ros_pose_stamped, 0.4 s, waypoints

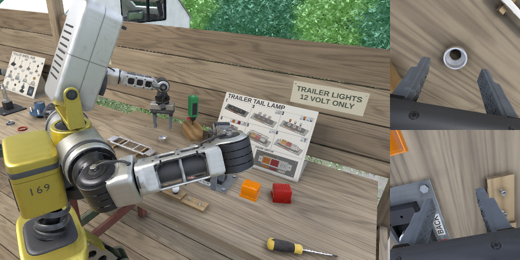R 473 -117 894, 1 0 -100, -91 -42 -1, 54. L 512 372 911, 0 0 -100, -77 64 0, 64. Base. Camera -74 -745 1514, 51 73 -44, 83 -56 3
right_pose: {position: {x: 0.4733, y: -0.1168, z: 0.8941}, orientation: {x: -0.843, y: 0.537, z: -0.001, w: 0.003}}
right_gripper: {position: 0.0542}
left_pose: {position: {x: 0.5120, y: 0.3717, z: 0.9106}, orientation: {x: 0.424, y: -0.906, z: -0.002, w: 0.002}}
left_gripper: {position: 0.0641}
base: {forward: 0.0000, left: 0.0000, turn_left: 0.000}

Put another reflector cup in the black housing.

right_pose: {position: {x: 0.4733, y: -0.1166, z: 0.8940}, orientation: {x: -0.843, y: 0.537, z: -0.001, w: 0.003}}
left_pose: {position: {x: 0.5160, y: 0.3817, z: 0.8463}, orientation: {x: 0.460, y: -0.888, z: -0.002, w: -0.002}}
base: {forward: -0.0001, left: 0.0000, turn_left: 0.000}
